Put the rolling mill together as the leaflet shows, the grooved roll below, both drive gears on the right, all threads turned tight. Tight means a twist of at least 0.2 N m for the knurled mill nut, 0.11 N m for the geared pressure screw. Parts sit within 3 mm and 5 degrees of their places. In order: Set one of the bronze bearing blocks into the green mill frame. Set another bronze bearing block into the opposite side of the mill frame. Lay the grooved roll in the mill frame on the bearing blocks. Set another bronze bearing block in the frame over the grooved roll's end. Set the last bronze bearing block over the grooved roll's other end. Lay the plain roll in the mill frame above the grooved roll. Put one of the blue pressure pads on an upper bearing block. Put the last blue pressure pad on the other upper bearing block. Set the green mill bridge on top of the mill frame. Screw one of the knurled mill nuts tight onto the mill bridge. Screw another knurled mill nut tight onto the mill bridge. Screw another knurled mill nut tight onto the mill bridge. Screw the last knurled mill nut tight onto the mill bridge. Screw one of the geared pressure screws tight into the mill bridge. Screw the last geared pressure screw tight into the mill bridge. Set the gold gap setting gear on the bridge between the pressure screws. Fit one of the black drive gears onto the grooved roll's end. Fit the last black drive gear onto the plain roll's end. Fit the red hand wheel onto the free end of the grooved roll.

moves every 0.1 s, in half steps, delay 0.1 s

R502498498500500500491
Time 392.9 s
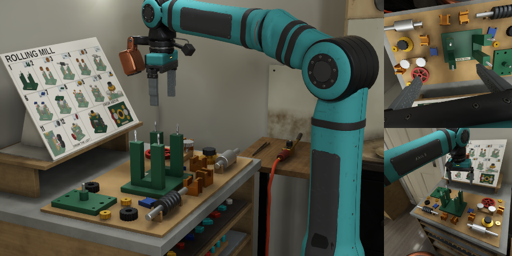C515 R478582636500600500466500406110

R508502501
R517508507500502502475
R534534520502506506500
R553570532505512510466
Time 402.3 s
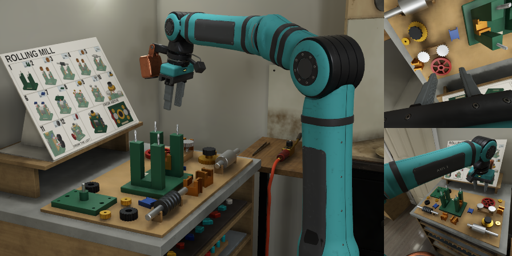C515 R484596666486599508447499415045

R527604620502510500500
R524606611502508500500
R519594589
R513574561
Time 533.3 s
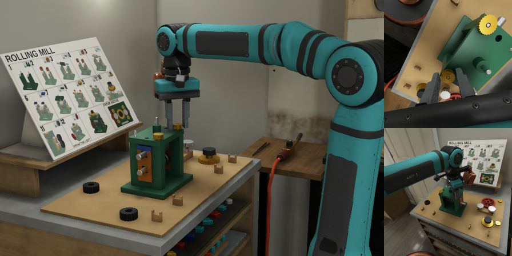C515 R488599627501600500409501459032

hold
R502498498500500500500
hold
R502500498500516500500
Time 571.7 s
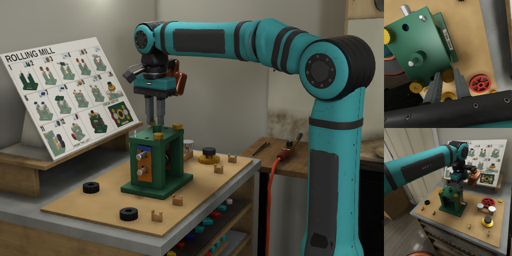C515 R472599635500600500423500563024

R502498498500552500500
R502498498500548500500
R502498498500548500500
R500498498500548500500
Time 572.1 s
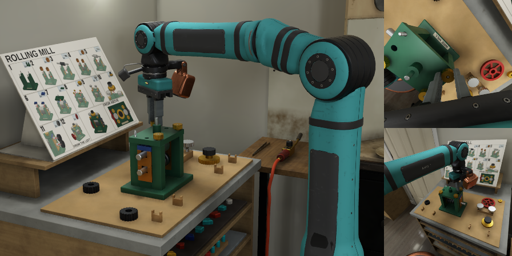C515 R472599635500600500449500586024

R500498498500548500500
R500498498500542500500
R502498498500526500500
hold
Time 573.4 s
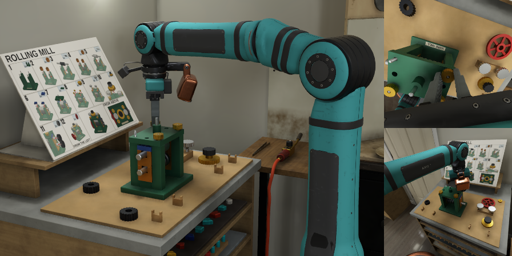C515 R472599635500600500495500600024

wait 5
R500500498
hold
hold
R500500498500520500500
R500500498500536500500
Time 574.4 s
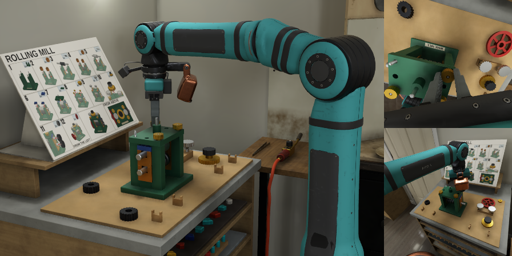C515 R472599635500600500499500600024

R500500498500550500500
R502498498500552500500
R502498498500554500500
R502498498500550500500
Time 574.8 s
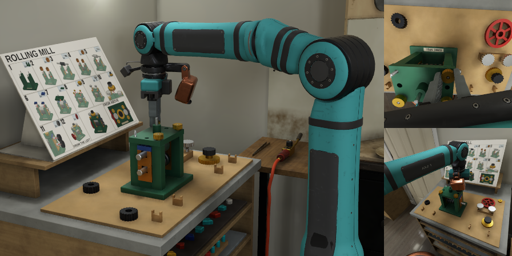C515 R472599635500600500522500597024

R502498498500534500500
R502498498500518500500
hold
hold
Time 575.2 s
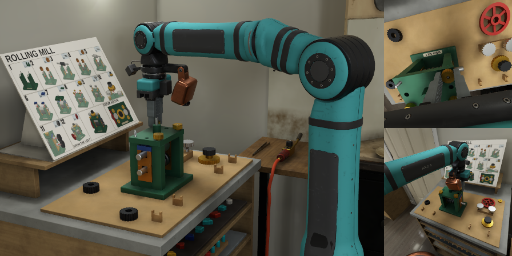C515 R472599635500600500543500590024

hold
R502498498500502500511
hold
hold
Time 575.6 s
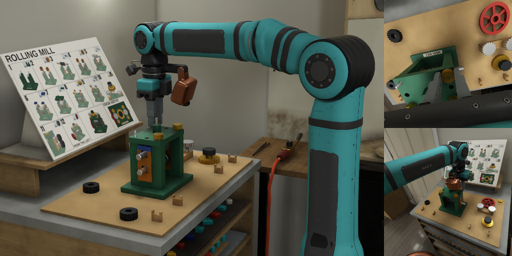C515 R472599635500600500544500590034

hold
R500488498
R500472498
R504450502500498502500
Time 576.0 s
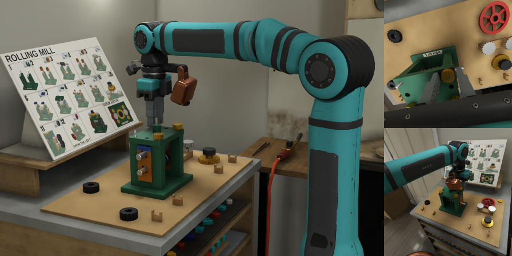C515 R472599635500600500544500590034

R515430511500494502500
R531432538500488504503
R550456575500480506500
R558496608499472510500
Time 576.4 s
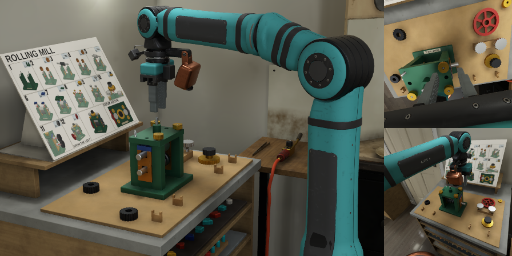C515 R475588639499600500540501592037

R556532628499464512500
R540558635499458514500
R522576637501456514500
R504586634503454516503
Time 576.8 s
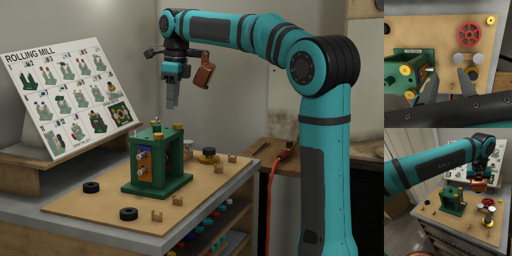C515 R483594660491600497519504598037

R488594629505456516500
R471598624505458516500
R459600619505460514500
R446600610505466514500
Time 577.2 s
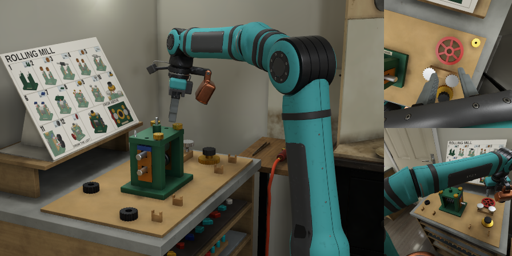C515 R481610683483598495493503600040

R439598601505474510500
R444584578505484508500
R456564553
R474540526
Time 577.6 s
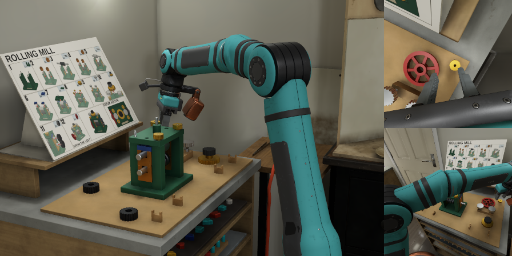C515 R472626700479598494478501597040

R487518509
hold
hold
hold
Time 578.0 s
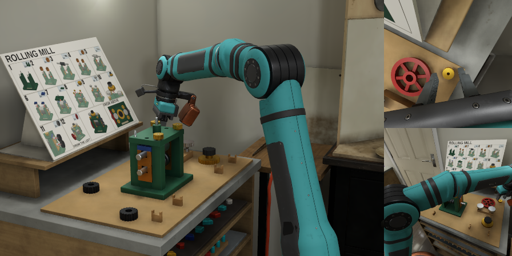C515 R469630703478597495477500597040

R502512498
R504526496
R504532496
R504526496
R502514498
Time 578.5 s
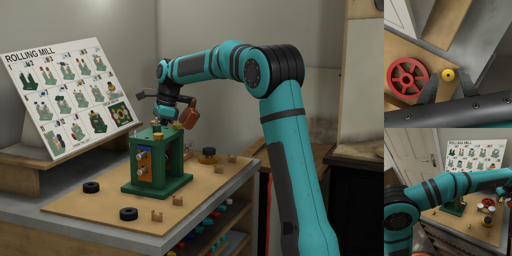C515 R469634702478597495477500597040

R502506498500500500460
hold
hold
R500496498
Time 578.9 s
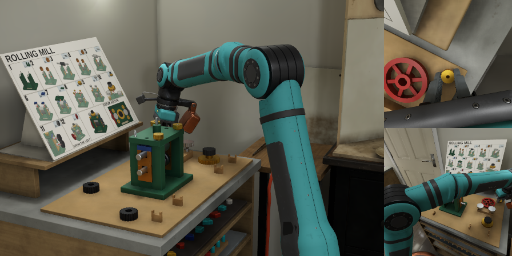C515 R469636702478597495477500597023

R500494498
R500482498
R504466496500498500500
R509454483504488498500
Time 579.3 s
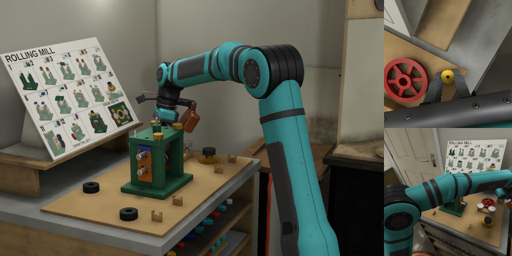C515 R469635702478597495477500597023

R518446467508474497500
R527436438514448495500
R536424413518424495500
R538420397521400490500
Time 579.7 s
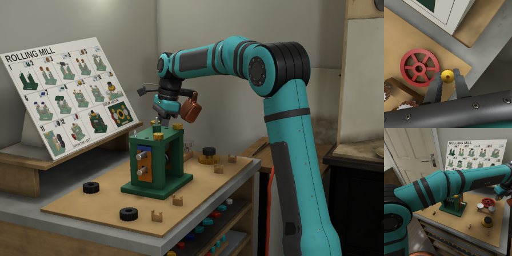C515 R473624694482598496453495588023

R534422391521388488500
R526428396521382486500
R521434400517380487500
R515436403513380487500
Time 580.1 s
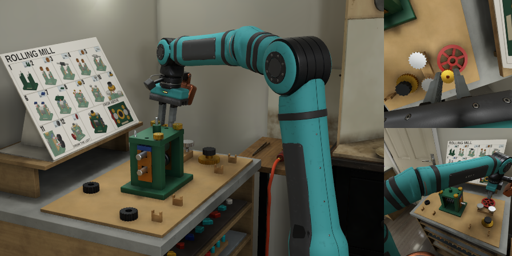C515 R478612676491600499407492536023

R511440403511380485500
R505442403509378483500
R501442406507378483500
R497444406503378482500
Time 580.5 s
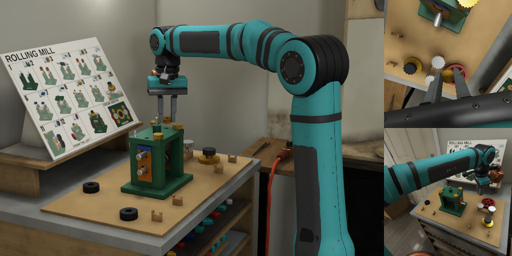C515 R479603662499600502404500473023

R493444404501380482500
R486446399497380480500
R480446395494380478500
R472448390490380479500
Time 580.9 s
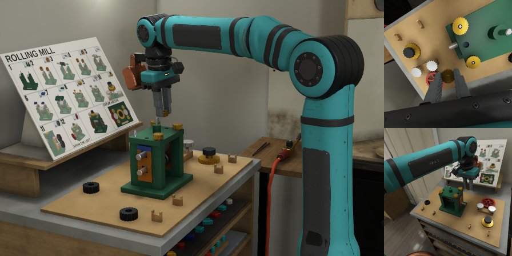C515 R477594645509599505447509416023

R461450385488382477500
R449458379486390479500
R439472378486402479500
R438500394489432485500
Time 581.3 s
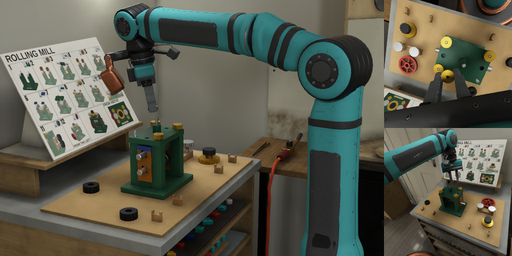C515 R470586625518598508514506401023

R446528416491460491500
R464546451
R482546475
R495532492
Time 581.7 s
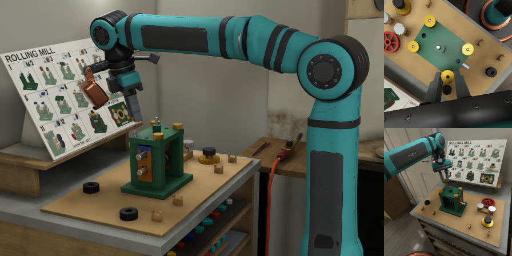C515 R461591612522597509538500408023

hold
hold
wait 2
R502502498
R502506498
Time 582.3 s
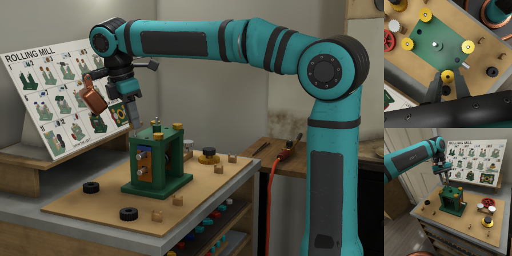C515 R461594612521597508538500408023

R502510498
R502512500
R502512500
R502512498
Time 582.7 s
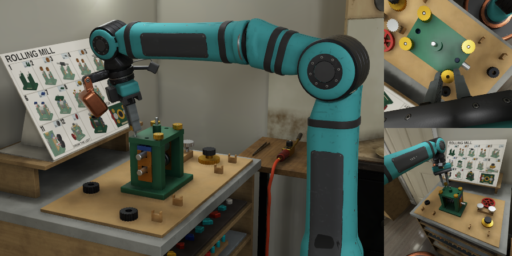C515 R461596612521597509538500408023

R502512498
R502510498
R502506498
hold
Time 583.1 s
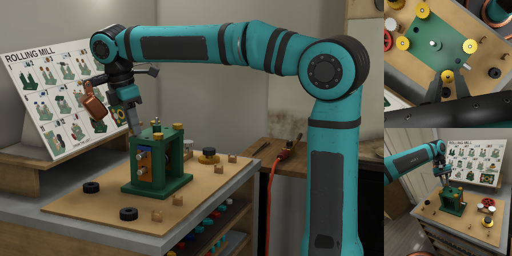C515 R461598612521597509538500408023

R502498498
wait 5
R502498498500500500512
hold
hold
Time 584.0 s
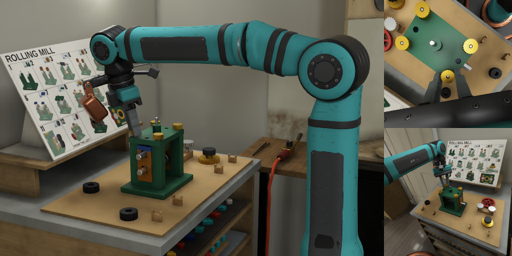C515 R461598612521597509538500408035

hold
R502498498500500502500
R500498498495500510500
R500498498492500523500
R500498498486500531500
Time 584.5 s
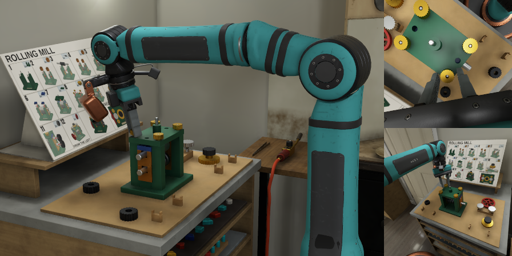C515 R461599612518598507538500408035

R500498498487500535500
R500498500490500525500
R502498500495498514500
R502498498498484504500
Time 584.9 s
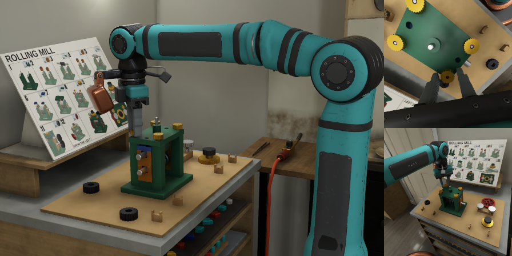C515 R461599612501600500538500408035

R502498498500466500500
R502498498500432500500
R500498498500402500500
R500498498500378500500
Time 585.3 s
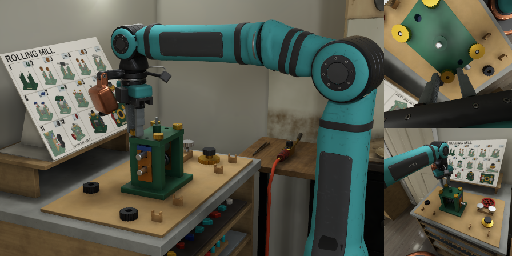C515 R461599612500600500560500420035

R502496498500368500500
R502498500500366500500
R502498500500366500500
R502498500500368500500
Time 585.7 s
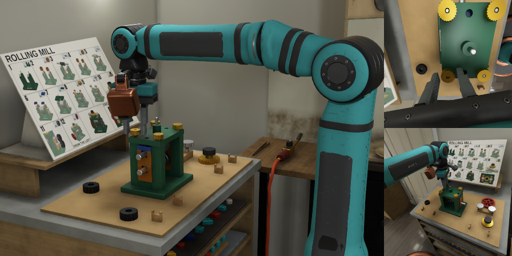C515 R461599612500600500599500486035

R502498498500372500500
R502498498500394500500
R502498498500422500500
R502498498500456500500
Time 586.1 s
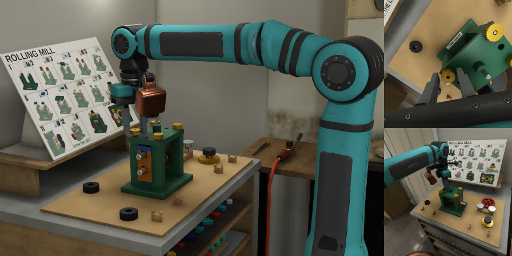C515 R461599612500600500584500555035

R502498498500480500500
hold
hold
hold
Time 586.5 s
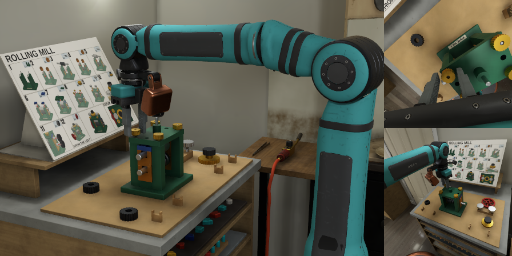C515 R461599611500600500575500566035

R502496500502500500465
hold
hold
hold
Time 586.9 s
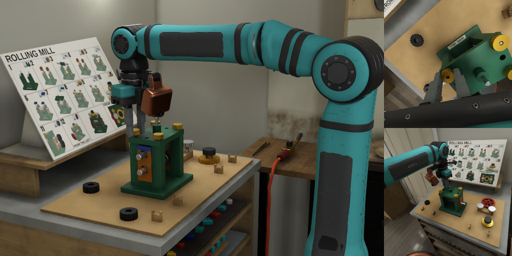C515 R461599612500600500575500566024

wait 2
R500498498500546500500
R500498498500590500500
R500496498500626500500
R500496498500632500500
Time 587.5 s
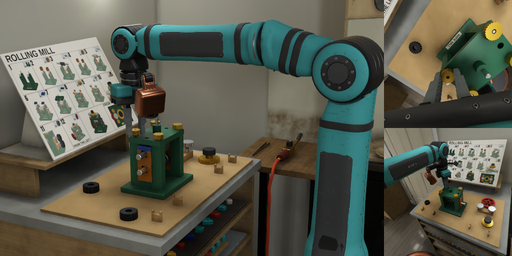C515 R461599612500600500592500539024

R500496498500634500500
R502496498500634502500
R502496498500634502500
R502496498500634502500
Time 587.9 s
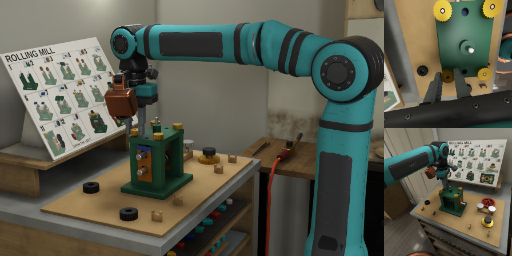C515 R461599612500600500587500452024

R502496498500634500500
R502496498500636500500
R502496498500636500500
R502496498500636500500
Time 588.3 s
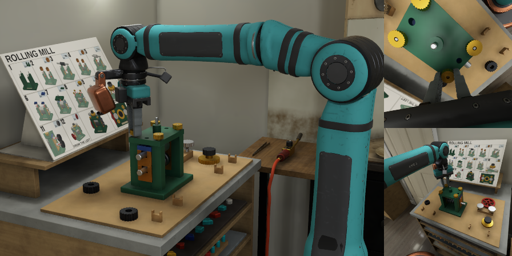C515 R460599612500600500535500406024

R502496498500634500500
R502496498500634500500
R502496498500634500500
R502496498500634500500
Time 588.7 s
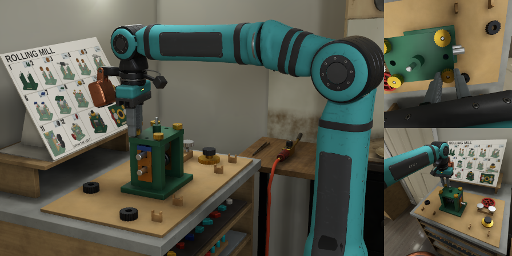C515 R460599612500600500456500410024

R502496496500634500500
R502496496500634500500
R502496496500634500500
R502496496500634500500
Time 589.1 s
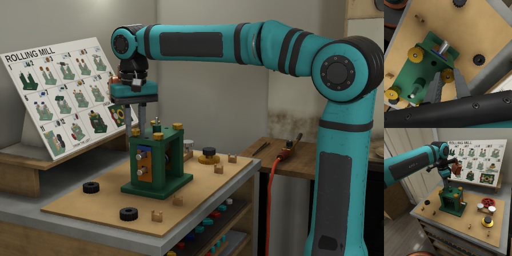C515 R461599612500600500405500470024

R502496496500634500500
R502496496500636500500
R502496496500636500500
R502496496500634500500
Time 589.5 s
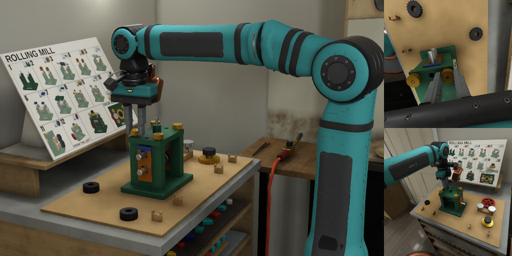C515 R461599612500600500413500549024

R500496496500634500500
R500496496500634500500
R500496496500634500500
R500496496500634500500
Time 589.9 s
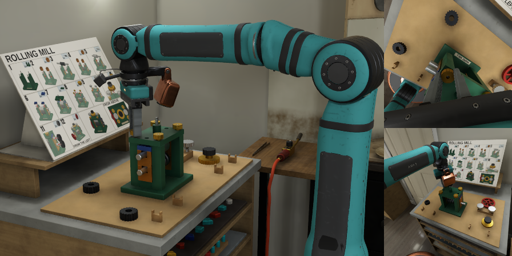C515 R461599612500600500475500597024

R500496498500614500500
R500496498500572500500
hold
hold
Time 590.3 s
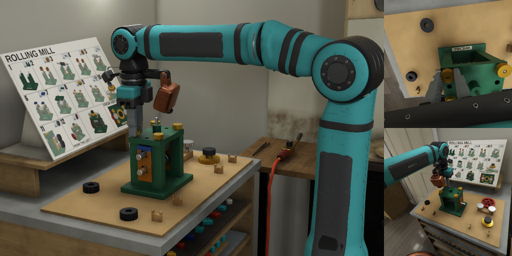C515 R461599612500600500535500594024

hold
R500496498500500502510
R500496498500500502509
hold
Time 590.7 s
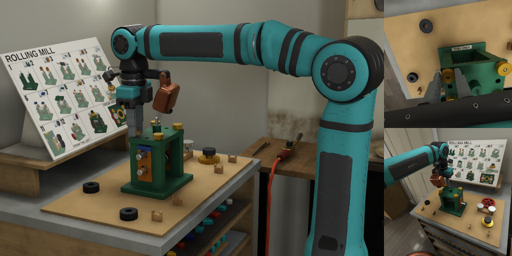C515 R461599612500600500536500593034

hold
R502498498500494500500
R502498498500458500500
R502498498500416500500
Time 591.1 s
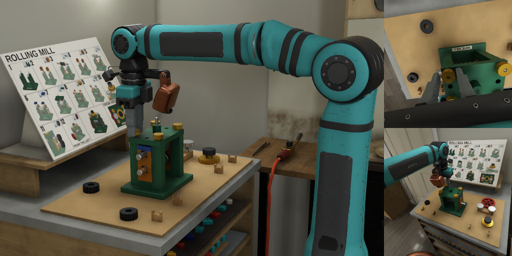C515 R461599612500600500534500594033

R502498498500382500500
R502498500500368500500
R502498500500366500500
R502498500500366500500
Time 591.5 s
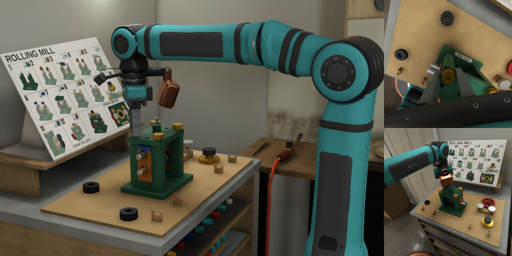C515 R461599612500600500468500595033

R502498498502366500500
R502498498502364500500
R502498498502364500500
R502498498500366500500
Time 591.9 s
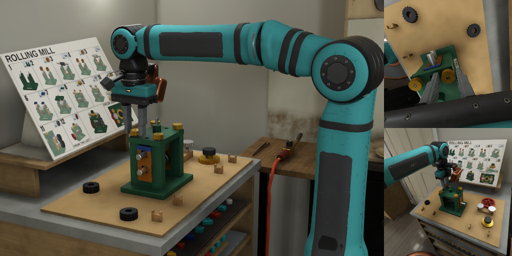C515 R461599612500600500409500542033

R502498498500366500500
R502496498500366500500
R502496498500366502500
R502496500500366502500
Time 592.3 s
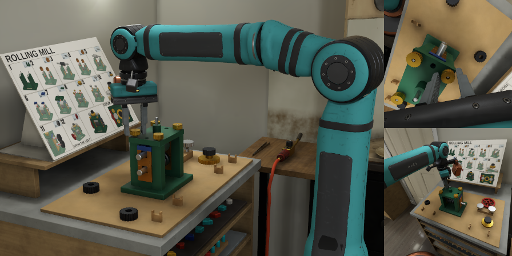C515 R461599611500600500411500454033

R502498500500366500500
R502498500500366500500
R500498498500366500500
R502498498500366500500
